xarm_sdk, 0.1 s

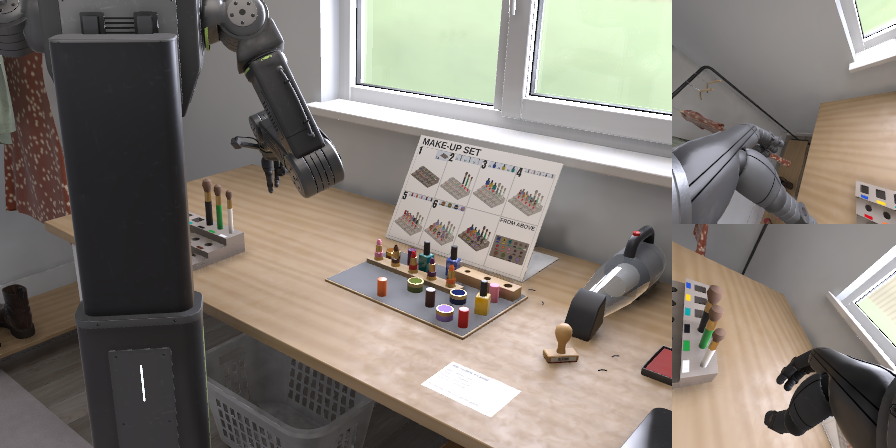R 363 -277 960, -1 -1 -100, 98 -20 -1, 33, tips 12 17 105, 20 62 105, 5 63 106, -9 33 56, -18 33 50. L 547 32 1351, 0 0 -100, -100 0 0, 81, tips 13 10 103, 18 -89 104, 3 -90 105, -11 -90 102, -24 -88 86. Base. Camera -1330 -223 1511, 92 -12 -36, -13 -99 0
right.set_servo_cartesian([362.8, -277.4, 959.8, -179.6, 0.6, 78.7])
right.set_gripper_position(347)
right.move_thumb(12.1, 16.6, 104.7)
right.move_index(19.7, 61.7, 105.1)
right.move_middle(4.9, 62.5, 105.6)
right.move_ring(-8.5, 33.3, 55.7)
right.move_little(-18.3, 32.7, 49.8)
left.set_servo_cartesian([547.4, 32.1, 1351.5, 179.8, 0.1, -90.0])
left.set_gripper_position(850)
left.move_thumb(12.7, 10.3, 103.3)
left.move_index(17.7, -89.0, 104.3)
left.move_middle(3.3, -89.5, 105.2)
left.move_ring(-10.5, -90.1, 102.1)
left.move_little(-23.6, -87.9, 85.7)
base.move(0.0, 0.0, 0.0)

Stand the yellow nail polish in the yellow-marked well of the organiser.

right.set_servo_cartesian([317.3, -338.8, 949.7, -179.6, 1.1, 72.7])
right.set_gripper_position(349)
right.move_thumb(12.3, 16.1, 104.7)
right.move_ring(-8.6, 33.4, 55.7)
right.move_little(-18.1, 32.7, 49.9)
left.set_servo_cartesian([547.4, 32.0, 1351.5, 179.8, 0.1, -90.0])
base.move(0.1, 0.3, 0.0)
